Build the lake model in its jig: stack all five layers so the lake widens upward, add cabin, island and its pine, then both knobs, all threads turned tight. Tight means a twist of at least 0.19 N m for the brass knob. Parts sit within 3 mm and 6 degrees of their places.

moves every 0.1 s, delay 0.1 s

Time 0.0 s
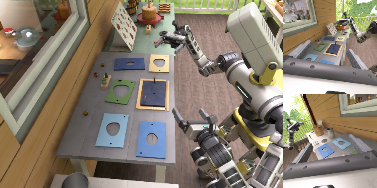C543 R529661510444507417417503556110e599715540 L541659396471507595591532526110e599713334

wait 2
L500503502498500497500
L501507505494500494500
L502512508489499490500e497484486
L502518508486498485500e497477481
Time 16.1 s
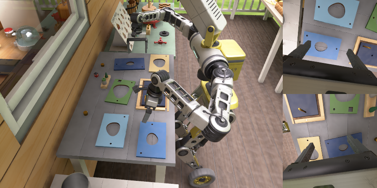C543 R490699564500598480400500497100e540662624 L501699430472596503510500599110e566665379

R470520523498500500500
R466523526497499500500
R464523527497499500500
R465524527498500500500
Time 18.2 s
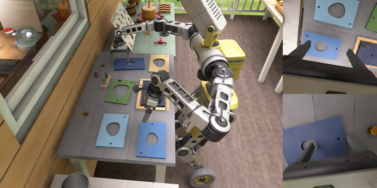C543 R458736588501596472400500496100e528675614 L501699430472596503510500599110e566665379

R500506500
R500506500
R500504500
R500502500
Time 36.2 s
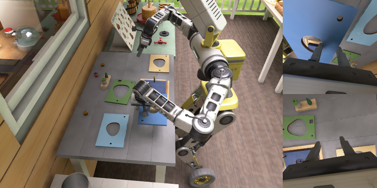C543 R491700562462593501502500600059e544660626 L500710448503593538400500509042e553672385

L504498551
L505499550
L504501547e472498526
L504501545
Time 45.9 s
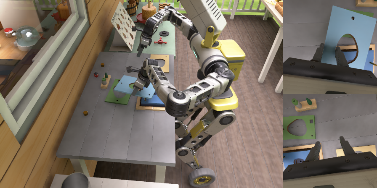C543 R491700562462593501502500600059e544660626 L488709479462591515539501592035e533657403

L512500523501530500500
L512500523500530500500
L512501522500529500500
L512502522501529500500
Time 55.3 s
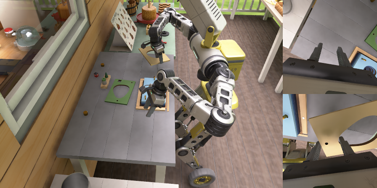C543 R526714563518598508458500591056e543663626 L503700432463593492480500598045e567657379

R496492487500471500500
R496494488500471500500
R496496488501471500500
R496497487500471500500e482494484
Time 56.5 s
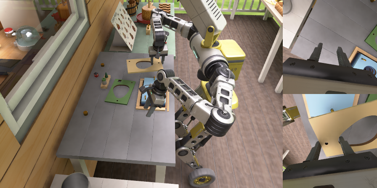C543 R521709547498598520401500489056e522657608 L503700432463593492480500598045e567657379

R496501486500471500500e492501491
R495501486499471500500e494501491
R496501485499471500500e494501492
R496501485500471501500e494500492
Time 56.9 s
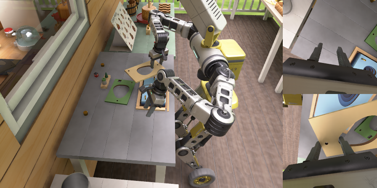C543 R519710540489598516418500443056e519658603 L503700432463593492480500598045e567657379

R496501485500471501500
R496502485500471500500
R496503485499471500500
R497504485499472500500
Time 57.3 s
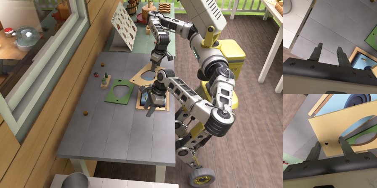C543 R518710535483598511445500417056e516658600 L503700432463593492480500598045e567657379

R497506486500474500500
R497509488500478501500
R499514493499486500500
R500516498
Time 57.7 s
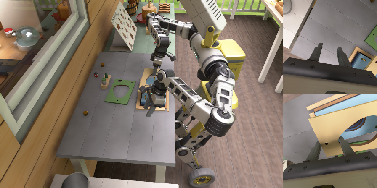C543 R516713529481598504482500402056e515661597 L503700432463593492480500598045e567657379

R500511500500499500500
hold
hold
hold
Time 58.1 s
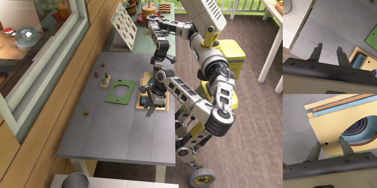C543 R516718527480598502490500400056e514664597 L503700432463593492480500598045e567657379

R500504500
R500508499
R500509499
R501509500
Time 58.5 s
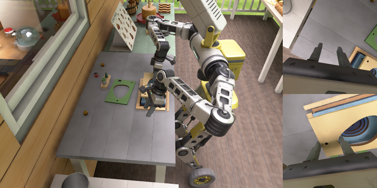C543 R516720527480598502490500400056e514665597 L503700432463593492480500598045e567657379

R501513500
R500516500
R500514500
R500509500
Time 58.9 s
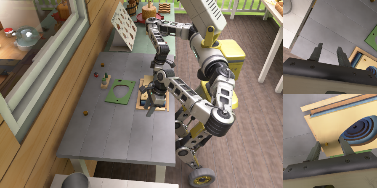C543 R516726527480598502490500400056e514668597 L503700432463593492480500598045e567657379

R500504500
hold
hold
hold
R500500500500500500510 L501500491500497500500
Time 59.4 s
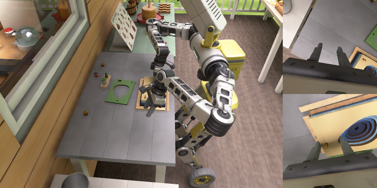C543 R516728527480598502490500400056e515669597 L503700432463593492480500598045e567657379

R500499500 L501500480500494500500
R500491499e499491500 L502500469500491500500
R498481500500500500495 L503500463500489500500
R487476502500501497500 L503500467500490500500
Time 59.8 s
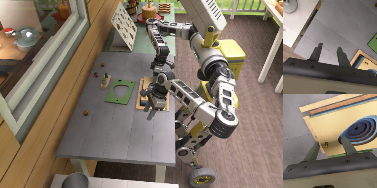C543 R516726527480598502490500400066e514668597 L504700425464593490472500596045e572658378

R474476505499502493500 L502500477500492500500
R461484507499503490500 L501500489
R454492508498503489500
R452498508498503489500
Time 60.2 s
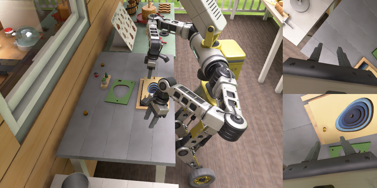C543 R506717529489599501488500401061e516663600 L505700414465593486461500592045e578660376

R452500508498504489500 L500500500
R454503507498503489500
R456507507498503490500
R460513506499503491500
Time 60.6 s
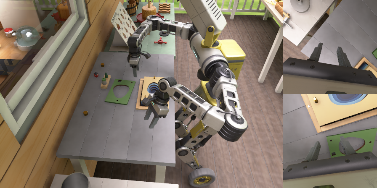C543 R486717532506600499483500401061e515665597 L505700414465593486461500592045e579660376

R466519506499503493500
R474526504499502495500
R483530503499501497500
R491528501
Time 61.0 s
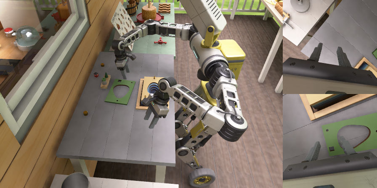C543 R472724534518598496479500402061e511669589 L505700414465593486461500592045e579660376

R496522500
R499512500
R500504500500500500500
hold
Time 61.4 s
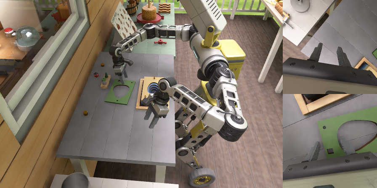C543 R469733534519598496479500402061e510673587 L505700414465593486461500592045e579660376

hold
hold
R501502500
R501505500
R500506500
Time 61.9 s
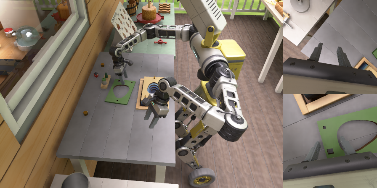C543 R469734534519598495479500402061e510673587 L505700414465593486461500592045e579660376

R500506500
R500506500
R500506501
R500505500
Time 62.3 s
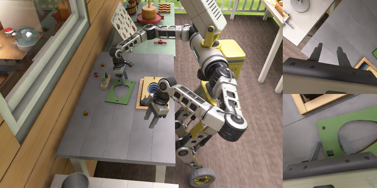C543 R469737534519598495479500402061e510675587 L505700414465593486461500592045e579660376

R500505500
R500504500
hold
hold
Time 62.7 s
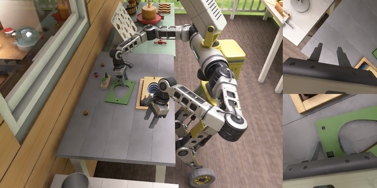C543 R469739534519598496479500402061e510676587 L505700414465593486461500592045e579660376

R500500500500500500460
R500500500500500500460
R500500500500500500460
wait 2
R500500500500500500460
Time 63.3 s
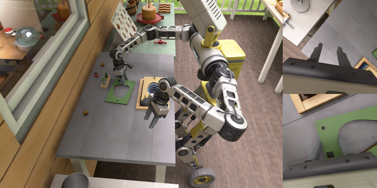C543 R469739535519598496479500402050e510676587 L505700414465593486461500592045e579660376

R500500500500500500490
R500499500500500500490
R500499500500500500490
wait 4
R500490500
R501478499500502500500
R503465496500507500500 L500500500
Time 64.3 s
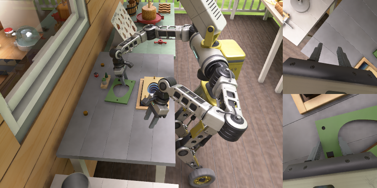C543 R469736534519598496479500402050e510675587 L505700414465593486461500592045e579660376

R506457492500512500500
R510459487500519500500e502480507
R513467484500525500500e502482507
R514476483499528499500
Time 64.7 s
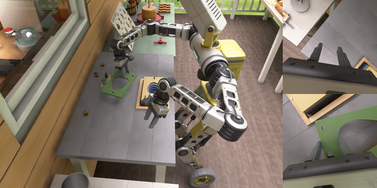C543 R473720530517598492457500410050e510668589 L505700414465593486461500592045e578660376

R514482483499529499500
R514487482499529500500
R514490482500528500500
R514492483500528500500
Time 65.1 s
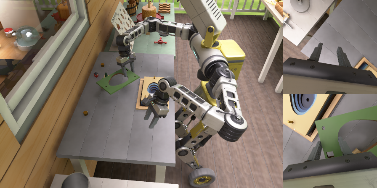C543 R478713524514598486427500431050e511664591 L505700414465593486461500592045e578661376

R514493483500528500500
R513495483499529500500
R514496483499529500500
R514497484500528500500
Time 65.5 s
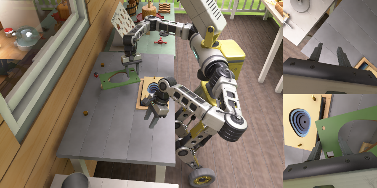C543 R485710516506598481404500472050e512662592 L505700414465593486461500592045e578661376

R513498483500528500500
R513499483500528500500
R513500484500528500500
R514500484500528500500
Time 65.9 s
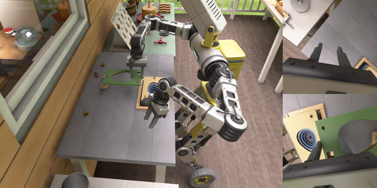C543 R491709509498598481401500513050e511660590 L505700414465593486461500592045e578661376

R514500484499529501500
R514500484500529501500e495491485
R514500485500528500500e495490482
R513500485500528500500
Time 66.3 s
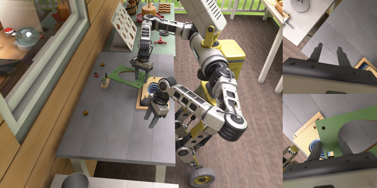C543 R496710503490598482413500548050e509657584 L505700414465593486461500592045e578660376

R513501485500529500500
R514500485500529500500
R515501485500528500500
R515502485500528500500
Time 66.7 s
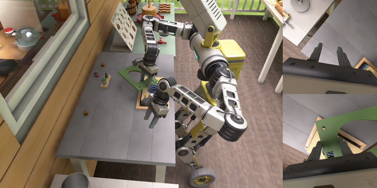C543 R503710496484598489444500583050e507654575 L505700414465593486461500592045e578660376

R514502485500528500500
R514503485500529500500
R514505485500528500500
R513507487501525500500
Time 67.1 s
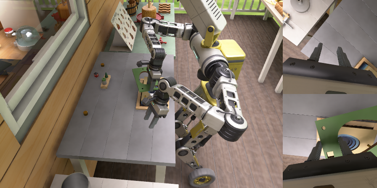C543 R509711489481598496483501599050e506653564 L505700414465593486461500592045e578660376

R511509489501521500500
R507513494500513500500
R503516498500505500500
R501511500
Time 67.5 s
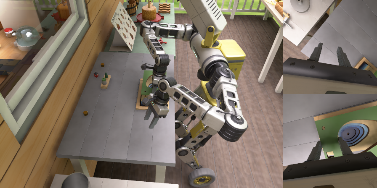C543 R513716486480598502509500600050e506654555 L505700414465593486461500592045e578660376

hold
hold
hold
R499504501
R499508501
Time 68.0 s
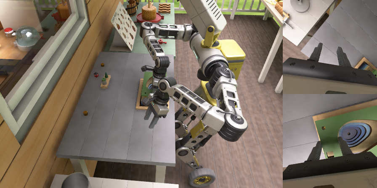C543 R513718486480598502509500600050e506656554 L505700414465593486461500592045e578660376

R500509501500501500500
R500508500e500500499
R500509500
R500510500
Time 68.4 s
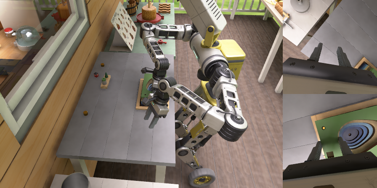C543 R513721486480598502509500600050e506657554 L505700414465593486461500592045e578660376

R501509500
R500507500
R500504500
hold
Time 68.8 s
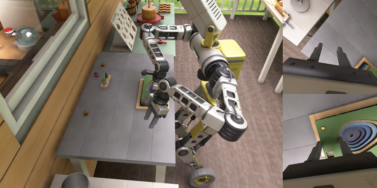C543 R513726486480598502510500600050e505659554 L505700414465593486461500592045e578660376

hold
R500500500500500500510
hold
hold
hold
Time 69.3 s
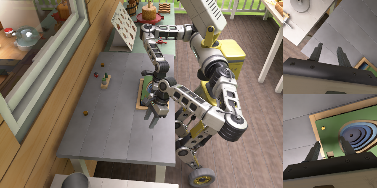C543 R513726486480598502510500600060e505659554 L505700414465593486461500592045e579660376

R500498500
R500490500
R498481502
R486477511500502501500
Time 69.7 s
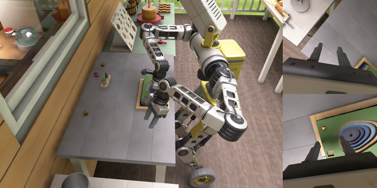C543 R513724486480598502510500600060e505658554 L505700414465593486461500592045e578660376

R472479521500504502480
R462486529501506503500
R457492531501507503500
R455496533501508503500
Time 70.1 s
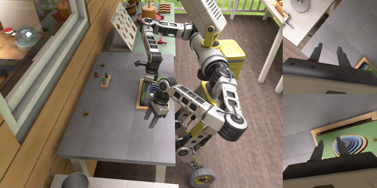C543 R500715495477597504516500599040e506653563 L505700414465593486461500592045e579660376

R455497533501507504500
R455498533501507504500
R455499533501507504500
R455499534501507503500
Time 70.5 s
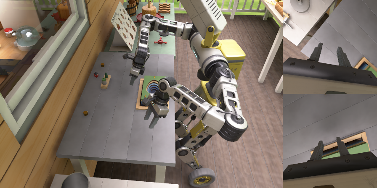C543 R481714509473596507526500596040e507653574 L505700414465593486461500592045e579660376

R455499534501507503500
R456500533501507504500
R456500532501507504500
R457500532502507503500
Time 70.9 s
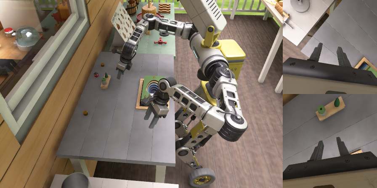C543 R464714521470595511535500594040e508655581 L505700414465593486461500592045e579660376

R458501531502507503500
R459502530501507503500
R461503530501506503500
R462504529502506503500
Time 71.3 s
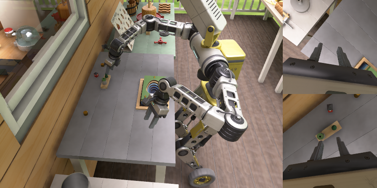C543 R445714535468593516545500589040e508657582 L505700414465593486461500592045e579660376

R463505527502506503500
R464506526501505503500
R466509525501505503500
R469513522502505503500
